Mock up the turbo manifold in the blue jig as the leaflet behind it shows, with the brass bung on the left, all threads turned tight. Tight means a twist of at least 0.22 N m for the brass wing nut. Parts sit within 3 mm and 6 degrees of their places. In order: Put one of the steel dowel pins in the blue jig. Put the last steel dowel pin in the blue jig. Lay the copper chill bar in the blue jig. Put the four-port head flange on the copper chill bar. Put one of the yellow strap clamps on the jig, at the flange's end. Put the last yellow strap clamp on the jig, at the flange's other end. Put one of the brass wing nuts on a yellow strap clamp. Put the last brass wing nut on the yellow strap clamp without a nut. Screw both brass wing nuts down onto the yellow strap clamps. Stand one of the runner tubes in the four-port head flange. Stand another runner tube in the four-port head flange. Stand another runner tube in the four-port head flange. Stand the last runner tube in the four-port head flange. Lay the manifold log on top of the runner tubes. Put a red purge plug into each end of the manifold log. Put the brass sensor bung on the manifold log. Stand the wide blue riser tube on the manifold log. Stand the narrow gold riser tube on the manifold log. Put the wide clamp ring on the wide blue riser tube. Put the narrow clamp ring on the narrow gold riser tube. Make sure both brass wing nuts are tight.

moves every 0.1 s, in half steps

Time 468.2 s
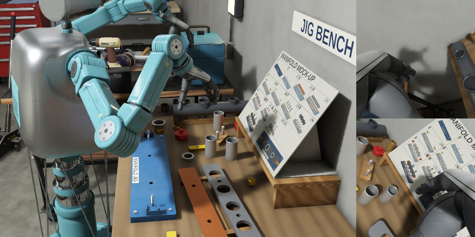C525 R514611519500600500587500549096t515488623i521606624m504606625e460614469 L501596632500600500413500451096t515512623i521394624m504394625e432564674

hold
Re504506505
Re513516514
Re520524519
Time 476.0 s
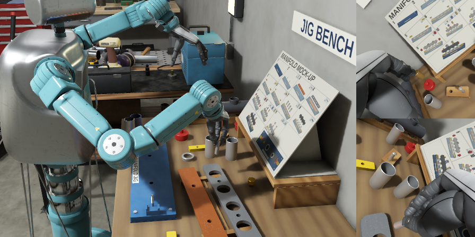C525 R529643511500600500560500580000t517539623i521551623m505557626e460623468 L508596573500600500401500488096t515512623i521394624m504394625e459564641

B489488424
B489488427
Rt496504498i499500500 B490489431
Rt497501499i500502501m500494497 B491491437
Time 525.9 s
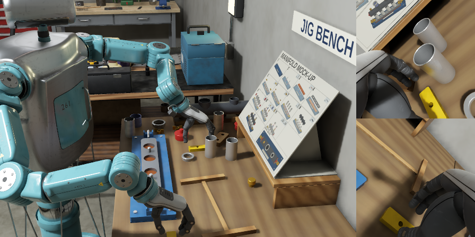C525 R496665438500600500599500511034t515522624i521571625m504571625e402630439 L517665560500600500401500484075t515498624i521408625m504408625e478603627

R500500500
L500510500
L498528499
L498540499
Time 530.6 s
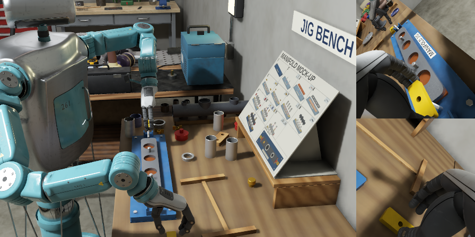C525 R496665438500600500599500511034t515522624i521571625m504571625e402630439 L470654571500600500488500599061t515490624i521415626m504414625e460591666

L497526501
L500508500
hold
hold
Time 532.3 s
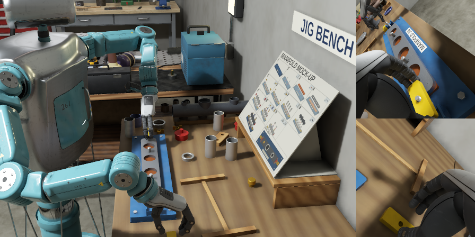C525 R496665438500600500599500511034t515522624i521571625m504571625e402630439 L470663571501600500490500599061t515490624i521415626m504414625e461594664

L500514500
L500508500
hold
hold
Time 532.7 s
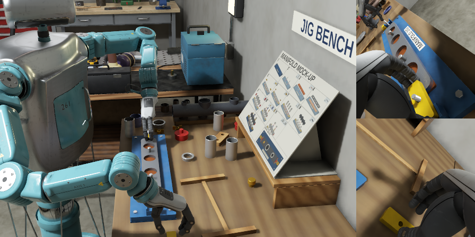C525 R496665438500600500599500511034t515522624i521571625m504571625e402630439 L470664571501600500489500599061t515491624i521415625m504415625e461595664

R500520500
R502538501 Lt500483499i500510500m500505500
R502542501 Lt500494500i500504500m500502500
R500534500 Lt500501500i500499500m500499500
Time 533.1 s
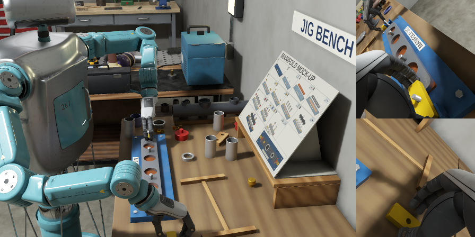C525 R496671438500600500599500511034t515522624i521571625m504571625e402632440 L470664571501600500489500599062t515491624i522415625m504414625e461595664

R498522499 Lt500501500i500499500m500499500
Lt500502500i500498500m500498500
Lt500502500i500498500m500498500
Rt500502500i500498500m500498500 Lt500506500i500495500m500494500
Rt500505500i500495500m500496500 Lt500506500i500495500m500492500
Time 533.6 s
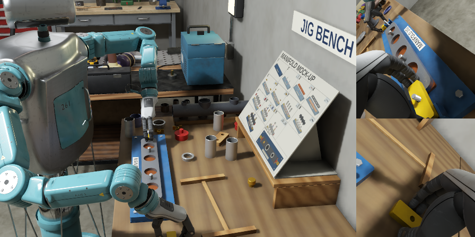C525 R496673438501600500599499511034t515522624i521571625m504570625e402633441 L470664571501600500489500599069t515495624i522411625m504411625e461595664

Rm500496500 Lm500492500
Ri500495500m500496500
Rt500504500i500495500m500496500 Lm500499500
Rt500504500i500495500m500496500 Lm500502500
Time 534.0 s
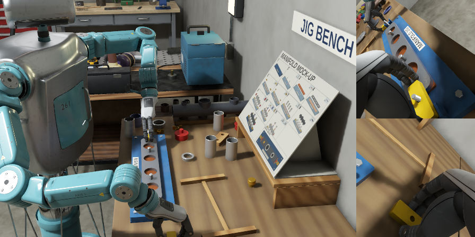C525 R496673438500600500599500511025t515526624i521565625m504565625e402633441 L470664571501600500489500599079t515499624i522408625m504404625e461595664

Rt500504500i500495500m500495500
Rt500503499i500498499m500499499 Lt500499500
Rt501511497i500493497m500498498
Rt502519495i500489496m500496498
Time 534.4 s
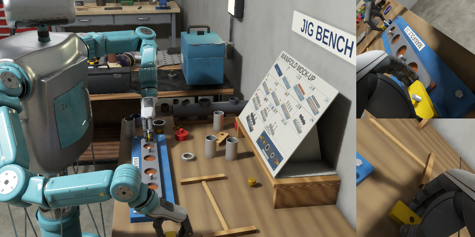C525 R496673438500600500599500511021t515527624i521563625m504564624e402633441 L470664571501600500490500599077t515499624i522408625m504405625e461595664

Rt502521494i500488496m500494498
Ri499488496
Rt502520494i499487496m501493498
hold
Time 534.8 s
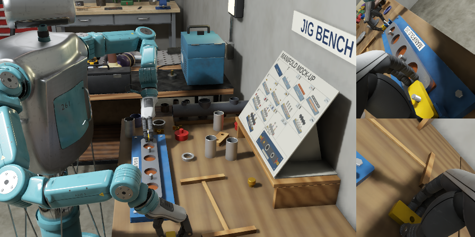C525 R496673438500600500599500511020t515528624i521562625m504563625e402633441 L470664571501600500489500599077t515499624i522408625m504405625e461595664

R502502501500500500500
hold
R501486503 L502484501500498500500
R498460504 L503456504500494500500
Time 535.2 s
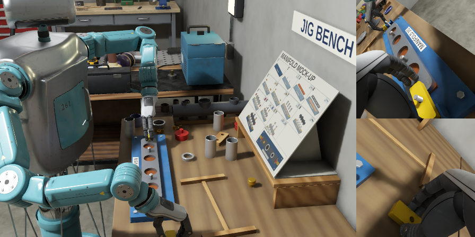C525 R496671439500600500599500511020t515528624i521562625m505563625e402633441 L470662571501600500488500599077t515499624i522408625m504406625e461595664

R493436514 L515442519500484500500m500502500
R483430534 L534450540500474500500
R474440556 L551470558500468500500t500494500i499507500m500505500
R468452571 L562488568499466502500t500489500i499512500m500510500
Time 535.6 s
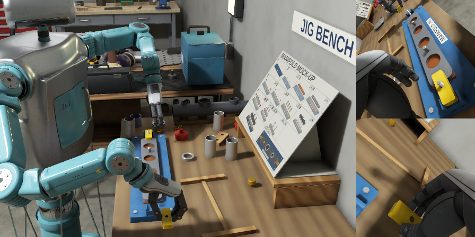C525 R492658447500600500599500511020t515528624i521562625m505563625e400630438 L478653580501600500470500595070t515496624i521412625m504409625e454591671

R462460579 L565498571499464502500t500488500i500513500m500512500
R461462581 L565500571500464500500t500489500i500512500m500512500
R462474579 L563506570500464500500t500490500i500511500m500512500
R465488574 L562518568500464500500t500491500i500505500m500510500
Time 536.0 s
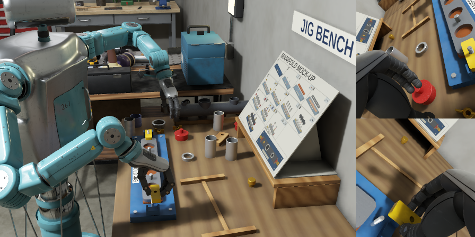C525 R484652464501600500599499511020t515528624i521562625m505563625e397631438 L492654595500600499446500584041t515482624i521427625m504425625e445592678

R474508556 L551536555500468500500t500498500i500504500m500505500
R487528529 L530552533502474501500t500497500m500503500
R497530510 L512546515502482501500t500499500i500501500m500501500
L503524504501492498500t501492498i500505499m500503499
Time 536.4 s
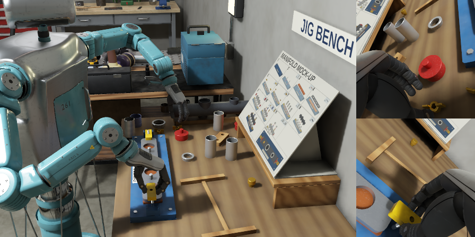C525 R481656470500600500599500511020t515528624i521562625m505563625e396635439 L498662602499600500432500574034t515478624i521429625m504429625e444594678

R500504500 Lt500499500i500501500m500501500e504494497
Lt501492499i500505500m500502500
Lt500501501i500498501m500499501
Rt503521493 L500500500
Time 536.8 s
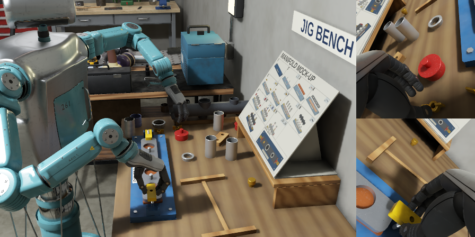C525 R481657470500600500599500511020t515528624i521562625m505563625e395635439 L497663602500600500432500574028t515474624i521432625m504430625e444593678

R500498500
R503498499498502499500 Lt500502500i500499500
R503500499496504498500
R502500501
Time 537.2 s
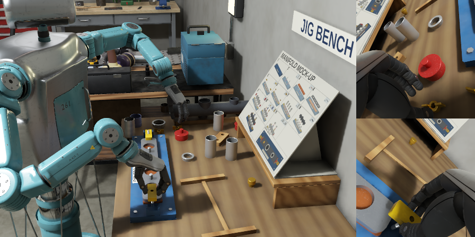C525 R482657470501600499600499509020t516528624i521563625m505563625e396635440 L497663602500600500432500574032t515476624i521430626m504430626e444593678

hold
R500502500
R500504500
R500506500
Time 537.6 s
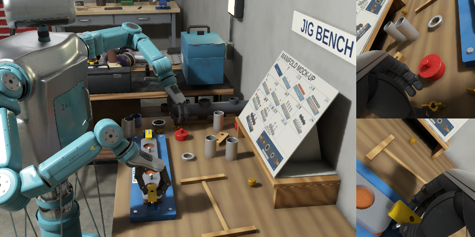C525 R482657470501600499600499509020t516528624i521563625m505563625e396635440 L497663602500600500432500574032t515477624i521430626m504430626e444593678

R500508500
R500508500
R500508500
R500512500
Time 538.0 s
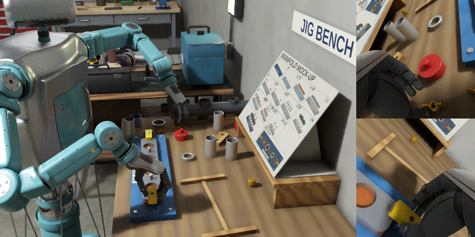C525 R482659470501600498600499509020t516528624i521563625m505563625e395636440 L497663602500600500432500574032t515477624i521430626m504430626e444593678

R500518500
R500520500
R500518500
R500514500
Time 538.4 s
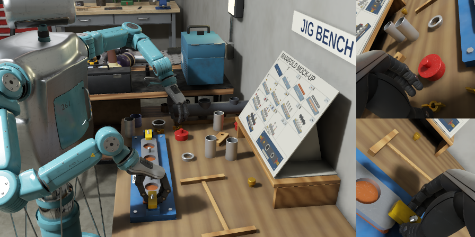C525 R482663470501600499600499509020t516528624i521563625m505563625e394637441 L497663602500600500432500574032t515477624i521430626m504430626e444593678

R500508500
hold
hold
Rt502519494i499488496 L500522500
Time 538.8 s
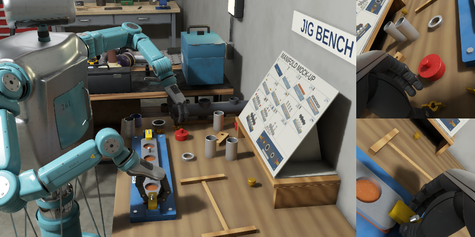C525 R482664470501600498600499509020t516528624i521563625m505563625e393637441 L497663602500600500432500574032t515477624i521430626m504430626e444593678

Rt501514496i499491497m500495498 L500544500
Rt500505499i500497499m500498499 L498552499
Rt500499500i500501500m500501500 L500546500
Rt500499500i500501500 L499528502
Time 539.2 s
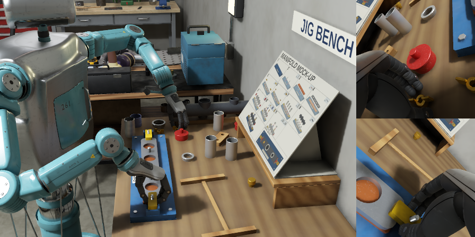C525 R482664470501600498600499509023t516527624i521564625m505564625e393637441 L497673602500600500432500574032t515477624i521430626m504430626e446596677

Rt500499500i500502500m500502500
Rt500498500i500502500m500503500
Rt500495500i500507500m500507500 Lt500497500i500503500m500503500
Rt500495500 Lt500495500i500506500m500506500
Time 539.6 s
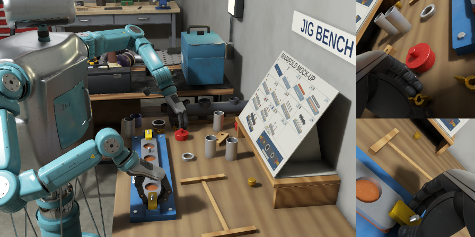C525 R482664470501600498600499509031t515523624i521569625m505569625e393637441 L497673602500600500432500574029t515475624i521431626m504431626e446596677

Rt500497500
Lt500496500i500506500m500506500
Lt500496500i500506500m500506500
Lt500496500i500507500m500506500
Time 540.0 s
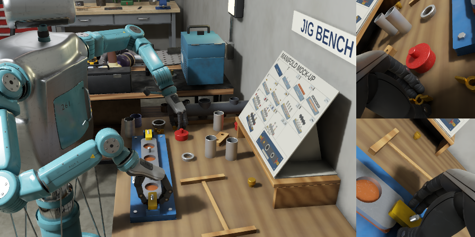C525 R482664470501600498600499509036t515521624i521572625m504572625e393637441 L497673602501600500432501574017t515470624i521437626m504439626e446596677

Lt500496500i500508499m500506499
Lt500496500i500508499m500506499
Lt500501500i500507500m500501500
Lt500496499i500503499m500501499
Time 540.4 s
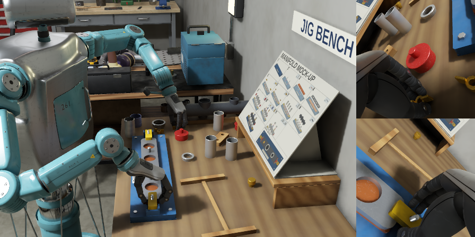C525 R482664470501600498600499509036t515521624i521572625m504572625e393637441 L497673602501600500432501574012t515470625i521443627m504442626e446596677

Lt500489497i499506497m500503498
Lt501483495i499508496m501505498
Lt501483495i499509496
Li500509497m501506498
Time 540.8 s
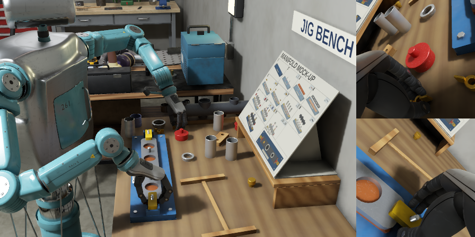C525 R482664470501600498600499509036t515521624i521572625m504572625e393637441 L497673602500600500432500574009t515467624i521444625m504442626e446596677

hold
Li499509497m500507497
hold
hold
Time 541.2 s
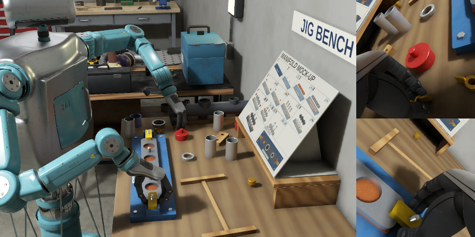C525 R482664470501600498600499509036t515521624i521572625m504572625e393637441 L497673602500600500432500574009t515467624i521445625m504442625e446596677

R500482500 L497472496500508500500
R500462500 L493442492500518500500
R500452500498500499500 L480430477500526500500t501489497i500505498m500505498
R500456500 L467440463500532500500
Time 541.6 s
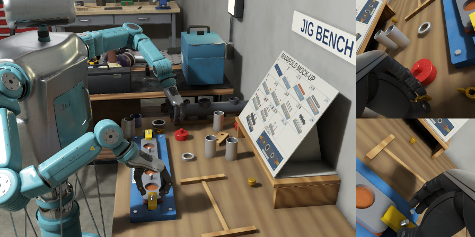C525 R482656470501600498600499509036t515521624i521572625m504572625e395635440 L494662599500600500443500582009t515467624i521444625m504442626e445593678

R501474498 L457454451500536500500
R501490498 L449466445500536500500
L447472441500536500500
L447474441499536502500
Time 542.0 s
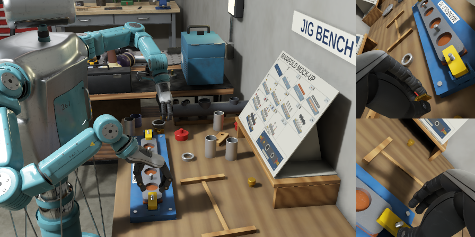C525 R482654470501600498600499509036t515521624i521572625m504572625e397634439 L484655587501600500467500594008t516466624i521445625m503442626e448592675

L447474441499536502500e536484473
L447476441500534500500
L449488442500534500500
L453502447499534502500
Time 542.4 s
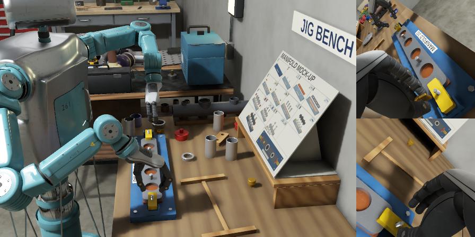C525 R482654469501600498600499509036t515521624i521572625m504572625e397635439 L473651575501600500492500600008t516466624i521445625m503442626e457589669

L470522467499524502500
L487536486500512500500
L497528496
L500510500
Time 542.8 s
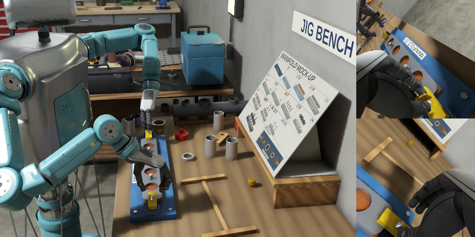C525 R482654470501600498600499509036t515521624i521572625m504572625e397635439 L470656572501600500501500600008t516466624i521445625m503442626e461591664

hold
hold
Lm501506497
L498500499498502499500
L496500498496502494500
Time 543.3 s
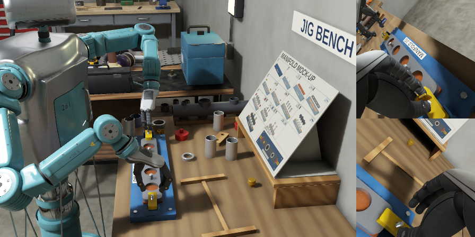C525 R482654470501600498600499509036t515521624i521572625m504572625e397635439 L470656572501600500501500600008t516467624i521445625m504442626e461592665

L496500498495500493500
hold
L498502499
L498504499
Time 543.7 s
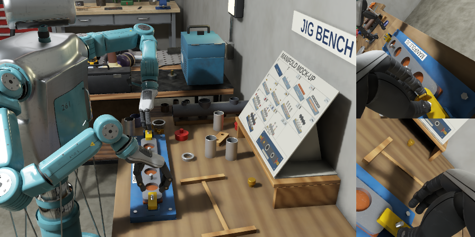C525 R482654470501600498600499509036t515521624i521572625m504572625e397635439 L469657571504600497501503600008t516467624i521445625m504442626e460592666

L500506500t499490496
L500508500
L500508500
L500508500
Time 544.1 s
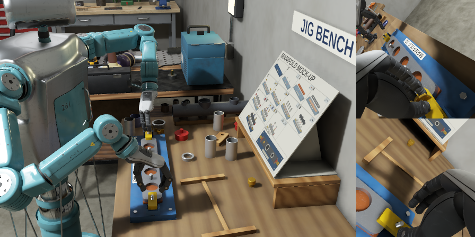C525 R482654470501600498600499509036t515521624i521572625m504572625e397635439 L469658571504600497501503600008t516467624i521445625m504442625e460593665

L500508500t499489497m501507497
L500508500t499490497i499504498
L502506501501508498500
L501504503501522498500i499504499
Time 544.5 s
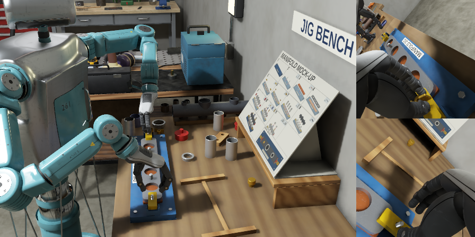C525 R482654470501600498600499509036t515521624i521572625m504572625e397635439 L469660571504600497504502600008t516466624i521444625m504441626e460593665

L501500503500534500500
L503500504500538500500t499489497i500506498
L503500504500538500500t499488496i500508497m500508496
L501500503500538500500t498487496i499509497m500509496e514498480
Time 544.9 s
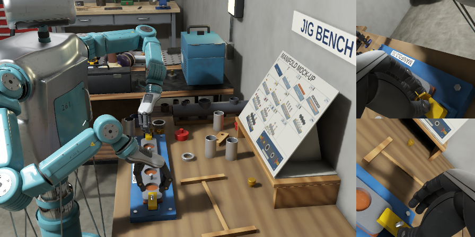C525 R482654469501600498600499509036t515521624i521572625m504572625e397635439 L469660571504600496529502596008t517465624i522444625m504441626e462593663

L501500503500538500500i499508497
L502500501500538500500
L502500501500530500500
L502500501500516500500t498489497i499506498
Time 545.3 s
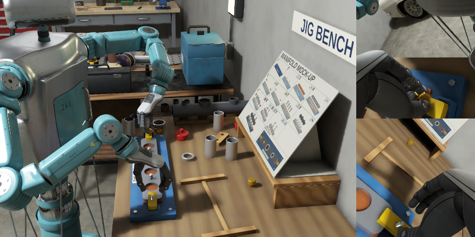C525 R482654470501600498600499509036t515521624i521572625m504572625e397634439 L469660572502600495552503585007t517465624i521445625m503442625e465594659

Lt497491498i499504499m501507497
Lt497490497i499505498
Lt497489496i500507497m501508496
Lt498493498i500504499m501506498
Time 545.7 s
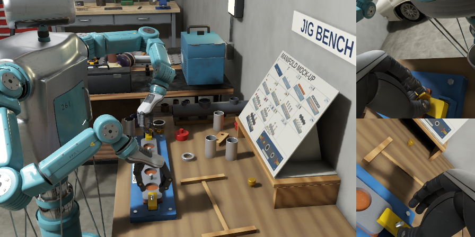C525 R482654470501600498600499509036t515521624i521572625m504572625e397634439 L469660572502600495554503584008t517466624i521444625m504442626e466594659

Lt499498499i500501500m500502499
Lt500501500i499499500m500499500
Lt500501500i499499500m500499500
Lt500502500i500498500m500498500
Lt500503500i500498500m500498500
Lt499506500i500493499m500494499
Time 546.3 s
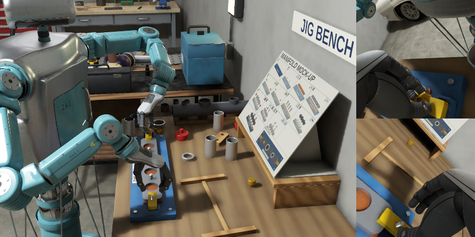C525 R482654470501600498600499509036t515521624i521572625m504572625e397634439 L470660572502600495554503584015t517469624i521441626m504438626e466594659

Lt499509500i500487499m500491499
Lt499506500
Li500495500
L500494500t499501500
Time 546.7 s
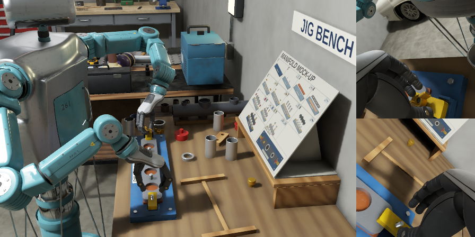C525 R482654470501600498600499509036t515521624i521572625m504572625e397634439 L470660572502600495554503584031t516476624i521429625m504430625e466594659

L500468500500498500500
R499498506t500503500i500497500m500498500 L502440501500492500500
R498486535500492500500m500499500 L512428506502480501500
R500474567500484500500t500508499i500494499m500497499 L525432513502468501500e480466521
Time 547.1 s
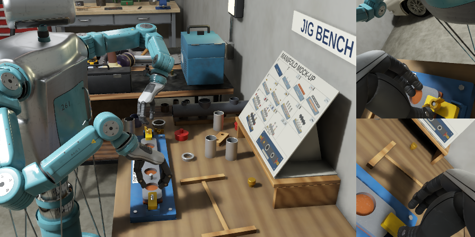C525 R481652474501600498599499513031t515524624i521569625m505571625e398634440 L471648572503600496545502589031t515476624i521430625m504430625e464590661

R498468591500480500500t500501500i500499500m500499500 L542446519501464503500e478470525
R497470604502478501500i500501500 L555460524499462502500
R498478609501476503500 L562470527501462503500
R499484612500476500500 L566474529502462501500
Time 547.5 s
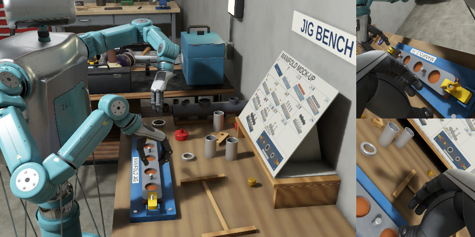C525 R481647496501600498596500529030t515525624i521569625m505570625e410635447 L483639578502600497519502598031t515476624i521430625m504430625e459586666

R497492613500476500500 L566478529502464501500
R497496613502476501500 L566478529500462500500
R497500611502476501500 L568478530500462500500
R499500612502476501500 L568478530500462500500
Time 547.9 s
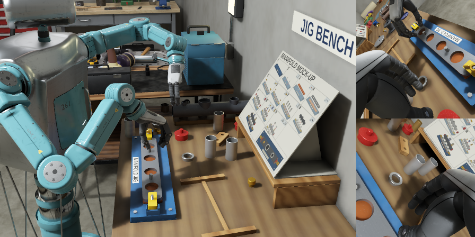C525 R480646520501600499589500545030t515525624i521569625m505570625e421637459 L497634584502600498491502600031t515476624i521430625m504430625e457585668

R497500611500476500500 L566478529502464501500
R497500613500476500500e544492563 L564478528502464501500e499484497
R497500613502476501500e547476553 L562480527500464500500
R497500611502476501500e543474556 L554482525500468500500
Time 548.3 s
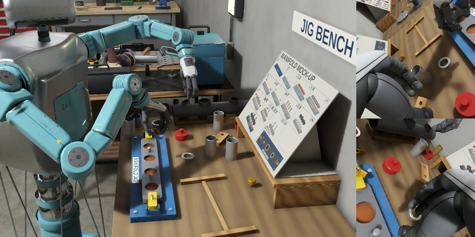C525 R480646544500600499580500560030t515525624i521569625m505570625e431635472 L511630590501600499466501594031t515476624i521430625m504430625e457582668

R497500611502476501500 L534490517502482501500
R497500613503476499500 L512496506
R497498613503476499500e533474573
R497500613500476500500e539450560
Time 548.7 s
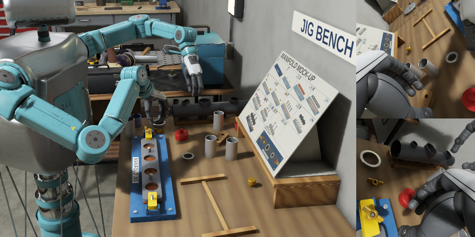C525 R479646568500600499568500574030t515525624i521569625m505570625e438630488 L513629592501600500461500592031t515476624i521430625m504430625e457581667

R497502611500476500500e542434555
R498510609503476499500e534432556
R499532598503478499500e523444552 L500500500498498499500
R499556582502478501500e514458548
